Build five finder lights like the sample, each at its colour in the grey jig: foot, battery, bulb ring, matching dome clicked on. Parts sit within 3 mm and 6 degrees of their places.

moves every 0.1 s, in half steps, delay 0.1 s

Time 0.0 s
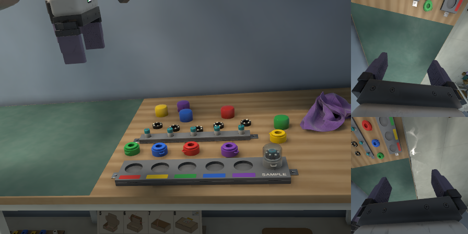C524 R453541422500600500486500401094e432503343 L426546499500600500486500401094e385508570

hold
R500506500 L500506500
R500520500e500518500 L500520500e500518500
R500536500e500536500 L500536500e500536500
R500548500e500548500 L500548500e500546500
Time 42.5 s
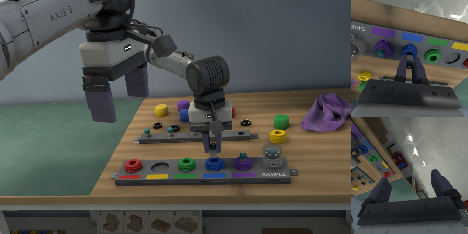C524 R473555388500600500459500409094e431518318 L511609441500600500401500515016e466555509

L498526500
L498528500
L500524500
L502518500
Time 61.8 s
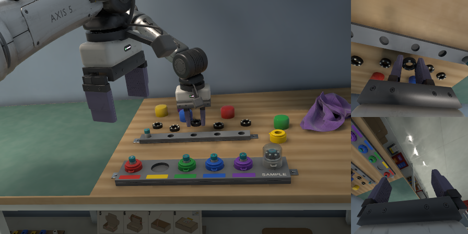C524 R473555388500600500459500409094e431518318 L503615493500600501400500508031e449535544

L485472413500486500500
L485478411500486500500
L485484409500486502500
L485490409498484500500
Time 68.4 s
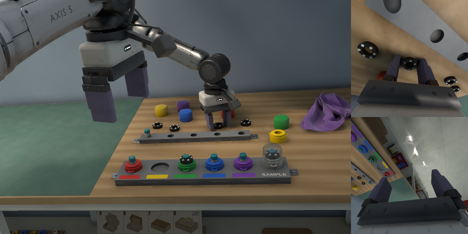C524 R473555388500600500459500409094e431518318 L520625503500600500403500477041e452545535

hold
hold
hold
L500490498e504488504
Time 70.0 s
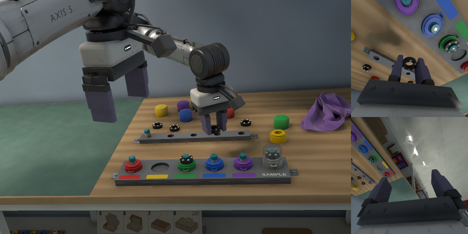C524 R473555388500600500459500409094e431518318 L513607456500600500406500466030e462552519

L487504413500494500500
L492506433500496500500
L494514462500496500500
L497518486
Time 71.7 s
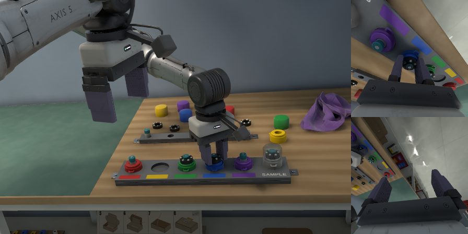C524 R473555388500600500459500409094e431518318 L511617441500600500408500461030e463560507

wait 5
L498502502500500500512
hold
hold
L500502500
hold
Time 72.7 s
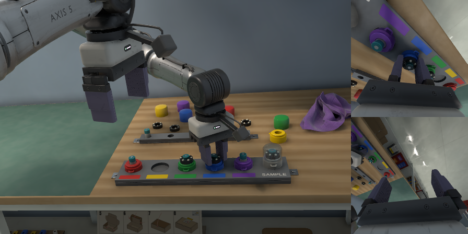C524 R473555388500600500459500409094e431518318 L511617442500600500408500461034e463560507

hold
L500488500
L500470500
L511464521
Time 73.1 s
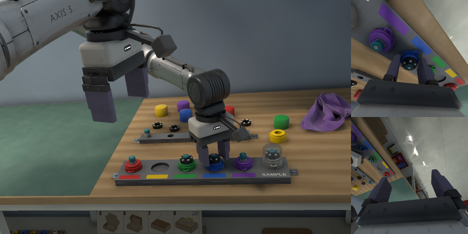C524 R473555388500600500459500409094e431518318 L511616442500600500408500461042e463560507

L529472556
L539484584
L543492595
L545498595
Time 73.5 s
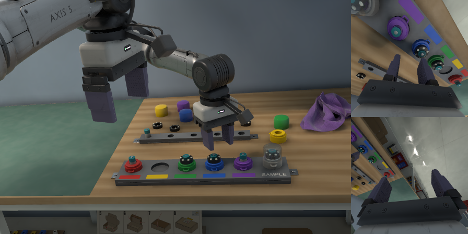C524 R473555388500600500459500409094e431518318 L516610451500600500408500461042e463555513

L545500593
L545500595
L545500595
L545502593
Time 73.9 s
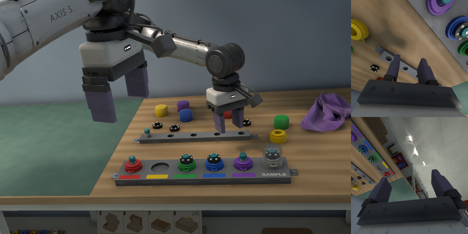C524 R473555388500600500459500409094e431518318 L525610471500600500408500461042e462550521

L547502593
L545510593
L543520591
L536532576
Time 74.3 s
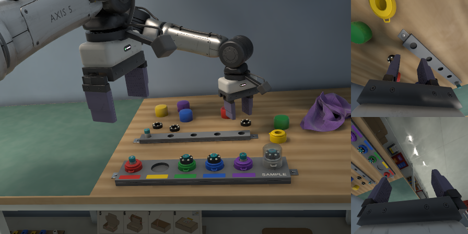C524 R473555388500600500459500409094e431518318 L536612493500600500408500461042e463546524

L525542553
L514542529
L506532508
L500518500
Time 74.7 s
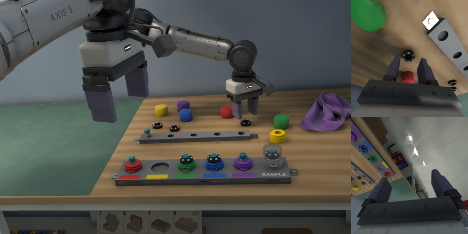C524 R473555388500600500459500409094e431518318 L540619503500600500408500461042e465547520

L500508498
hold
hold
L500500500
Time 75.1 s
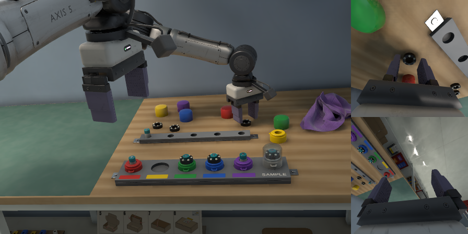C524 R473555388500600500459500409094e431518318 L541621503500600500408500461042e465549519

L500506500
L500516502
L500520500
L500516500
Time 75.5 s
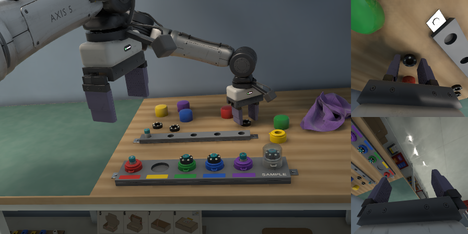C524 R473555388500600500459500409094e431518318 L541623504500600500408500461042e465549518

L500510498
L500504500
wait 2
L500500500500500500485
hold
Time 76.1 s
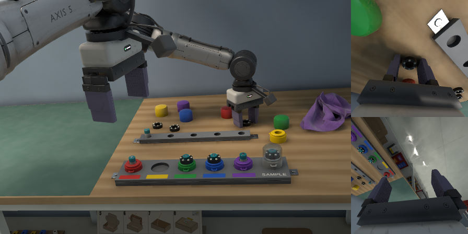C524 R473555388500600500459500409094e431518318 L541625503500600500408500461042e465550516

hold
hold
hold
hold
L500490498
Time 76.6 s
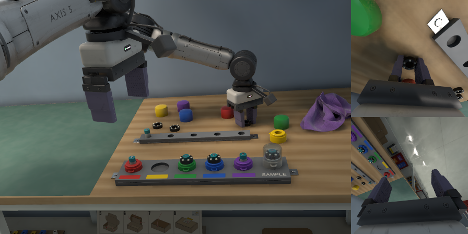C524 R473555388500600500459500409094e431518318 L540625503500600500408500461029e465550516

L498472492500502500500
L495454474500504500500
L489442445500506500500e499478524
L484444421500508500500
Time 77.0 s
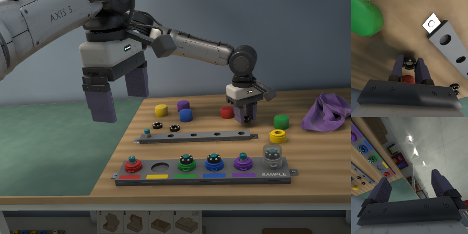C524 R473555388500600500459500409094e431518318 L540618500500600500407500463029e465547521

L481454405500508500500
L480466399500508500500
L478476395500508502500
L478484393500506502500
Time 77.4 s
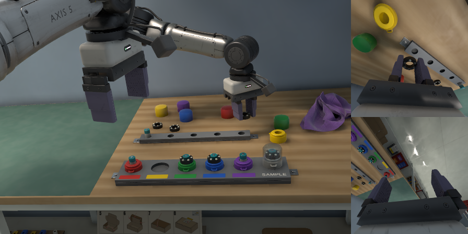C524 R473555388500600500459500409094e431518318 L536610482501600501405501468029e465547520

L478490391498506500500
L478494391498508500500
L478498393500508500500
L482500399500508500500
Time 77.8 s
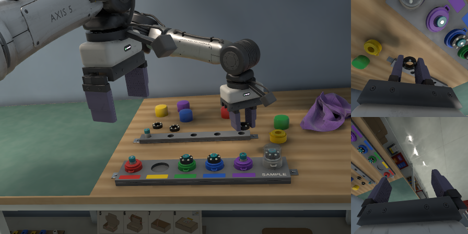C524 R473555388500600500459500409094e431518318 L532607460500600500404500473029e469550511

L483502411500508500500
L486508435500506502500
L492514464500504500500
L497518486500504500500
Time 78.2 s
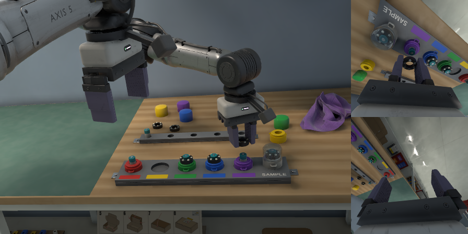C524 R473555388500600500459500409094e431518318 L528608441500600500403500478029e471554499

L500516498
L500510500
hold
L500500500
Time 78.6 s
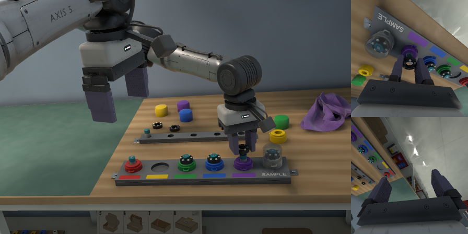C524 R473555388500600500459500409094e431518318 L528611439500600500402500479029e471555497

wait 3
L502506500
L502512500
L500520500
L500524500
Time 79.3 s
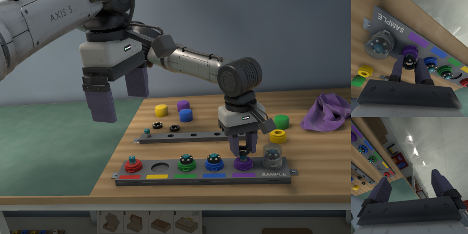C524 R473555388500600500459500409094e431518318 L528612439500600500402500479029e471556497

L500522500
L500516500
hold
L500504502
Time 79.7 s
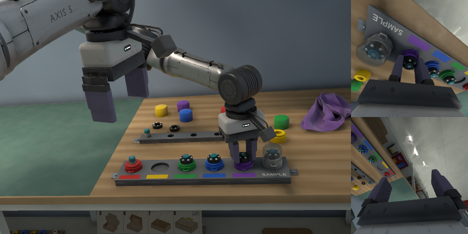C524 R473555388500600500459500409094e431518318 L528617439500600500402500480029e470557496

hold
hold
L500500500500500500513
hold
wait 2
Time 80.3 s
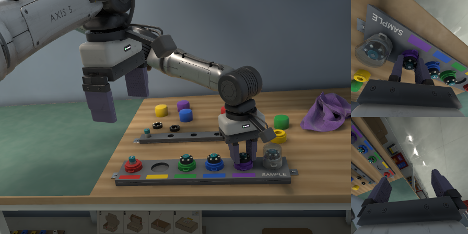C524 R473555388500600500459500409094e431518318 L528617440500600500402500480033e470557496

hold
hold
L500492500
L500474500
L502456506
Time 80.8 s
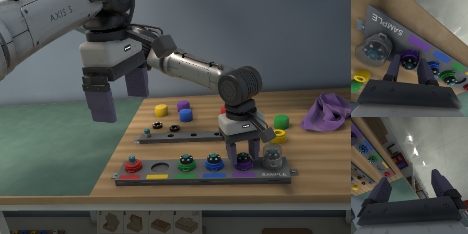C524 R473555388500600500459500409094e431518318 L528616440500600500402500480042e471557496

L503446516
L506448534
L509454557
L507466554
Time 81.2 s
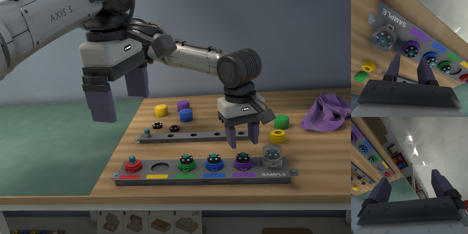C524 R473555388500600500459500409094e431518318 L528606443500600500402500479042e471553501

L504480532
L501492510
hold
hold
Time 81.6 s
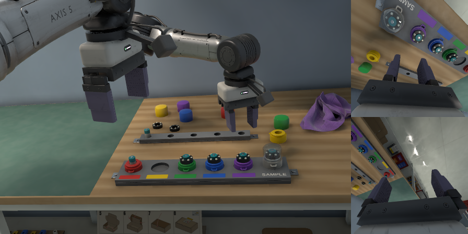C524 R473555388500600500459500409094e431518318 L530601451500600500402500480042e471550507

L500500500
hold
hold
R500498500
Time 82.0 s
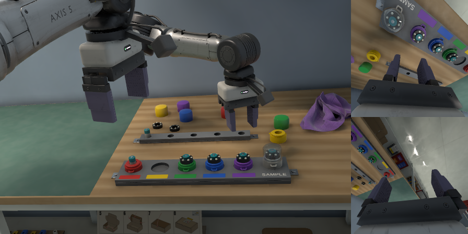C524 R473555388500600500459500409094e431518318 L530601451500600500402500480042e471550507

R500490500e500492500 L500492500e502486502
R500476500e500476500 L500476500e502470502
R500462500e500460500 L500458500e502456502
R502450500e500452500 L500448500e502452502
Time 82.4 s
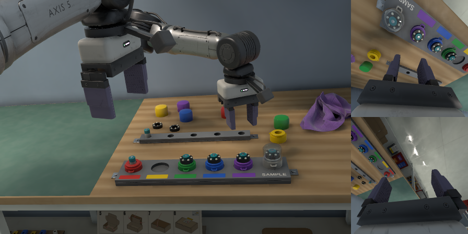C524 R473552388500600500459500409094e431513318 L530597451500600500402500480042e471545507

R500444500e502450500 L500446500e502452502
R500448500e502454500 L500450500e500456500
R500456500e500456500 L500456500e500458500
R500460500e500458500 L500460500e500458500
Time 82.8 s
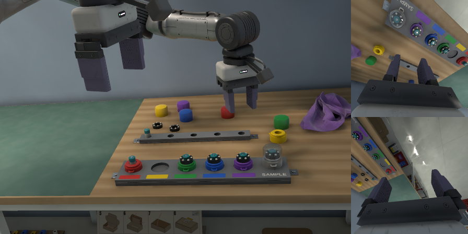C524 R473541388500600500459500409094e431503318 L530586451500600500402500479042e471535508

R500462500e500460500 L500462500e500458500
R500466500e498464500 L500466500e498460498
R500480500e498474500 L500478500e498470498
hold
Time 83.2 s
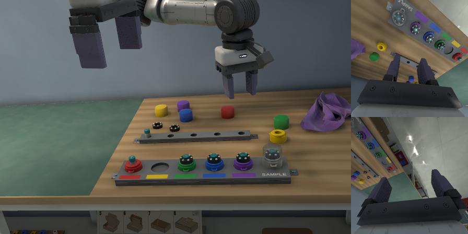C524 R473533388500600500459500409094e431496318 L530579451500600500402500480042e471527507

hold
hold
hold
R500498500
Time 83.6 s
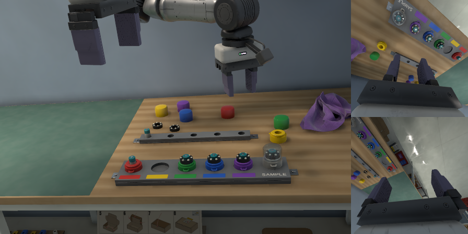C524 R473533388500600500459500409094e431496318 L529579451500600500402500480042e471527507

B504501495
B515504481
B530509463
B541514449
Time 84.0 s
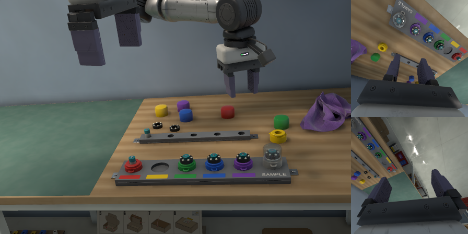C524 R474533384500600500456500410094e431496314 L533579445500600500401500483042e481527501

B545516443
B541516447
B530513461
B515507480
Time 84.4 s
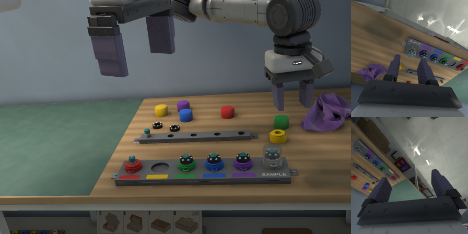C524 R487533364500600500442500418094e432496304 L555578416500600500400500498042e510527481

hold
hold
hold
hold
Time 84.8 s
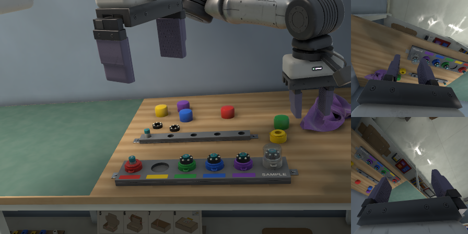C524 R488533363500600500441500419094e432496303 L556579413500600501400500500042e511527480

hold
hold
hold
Le490518493
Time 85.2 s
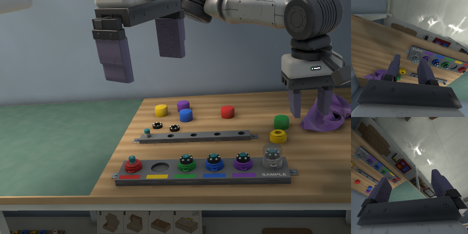C524 R488533363500600500441500419094e432496303 L556578413500600500400500500042e511527480

Le477540485
Le469552478
Le467552472
Le466552468
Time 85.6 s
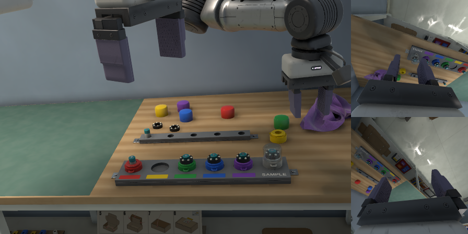C524 R488533363500600500441500419094e432496303 L557578413500600500400500500042e506536476

Le464550462
Le464546458
L500500498e464542454
Le465538450
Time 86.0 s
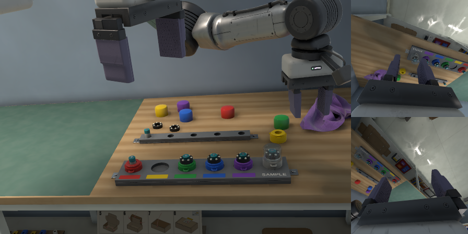C524 R488533363500600500441500419094e432496303 L557578413500600500400500500042e500544470

Le465534448
L500500500e465530446
Le465526442
Le473520450
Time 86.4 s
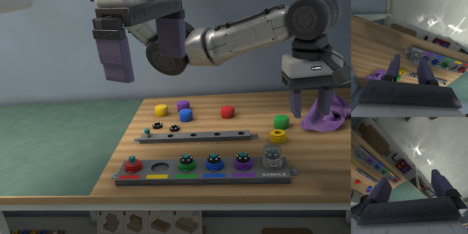C524 R488533363500600500441500419094e432496303 L557578413500600500400500500042e493551459

hold
hold
hold
L500500500
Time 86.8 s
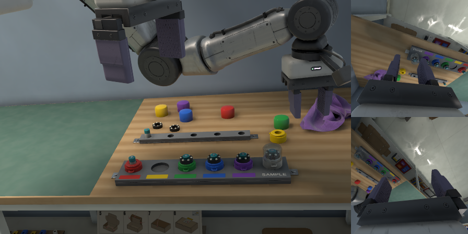C524 R488533363500600500441500419094e432496303 L557578413500600500400500500042e489554453

L500500500500500500512
L499506512
L500514528500498500500
L501526550500494500500
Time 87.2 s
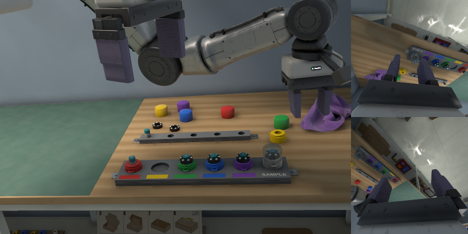C524 R488533363500600500441500419094e432496303 L557579414500600500400500500044e489555455

L502536572500492500500
L501542584500490500500
L501542586500490500500
L501544584500490500500
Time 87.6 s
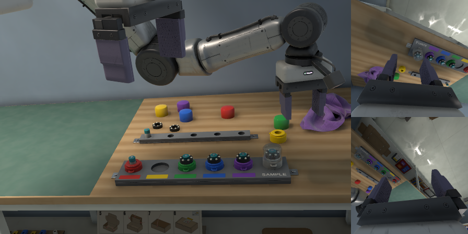C524 R488533363500600500441500419094e432496303 L557586427500600500400500495054e486557463

L501544586500490500500e477508545
L501546586500492500500e478508541
L501546584500492500500
L501548582500490500500
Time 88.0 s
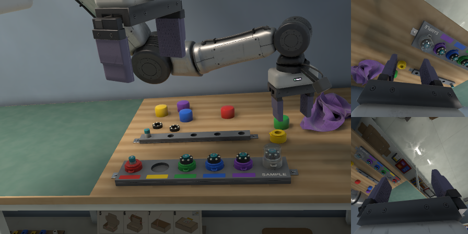C524 R488533363500600500441500419094e432496303 L557595445500600500401500488054e481558473

L501548582500490500500
L501550582500490498500
L502554580502490498500
L500554566502492500500
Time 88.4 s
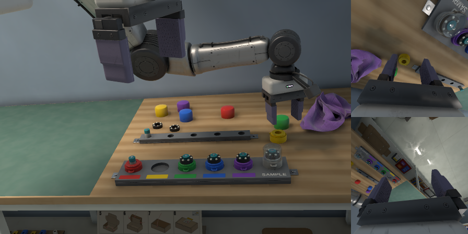C524 R488533363500600500441500419094e432496303 L558605462500600500402500481054e478559481

L501552548500494500500
L501542526
L499530510
L500516502
